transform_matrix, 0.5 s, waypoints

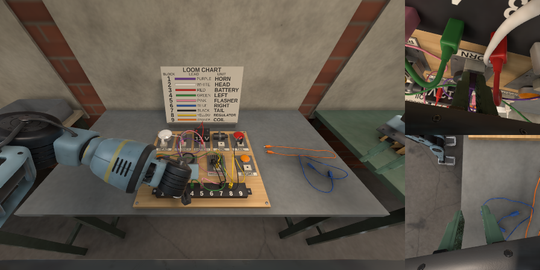R 387 -463 232, -8 28 -96, 96 27 0, 28. L 485 68 59, 64 -1 -77, 0 100 -1, 11. Base. Head 0 45. Camera 182 0 544, 71 0 -70, 0 -100 0
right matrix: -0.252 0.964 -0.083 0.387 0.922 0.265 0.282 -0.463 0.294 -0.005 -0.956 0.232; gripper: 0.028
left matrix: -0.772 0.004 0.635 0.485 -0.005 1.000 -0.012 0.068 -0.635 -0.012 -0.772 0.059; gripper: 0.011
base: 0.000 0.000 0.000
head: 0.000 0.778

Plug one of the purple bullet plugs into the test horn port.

left matrix: -0.774 0.003 0.633 0.485 -0.005 1.000 -0.010 0.068 -0.633 -0.011 -0.774 0.048; gripper: 0.000
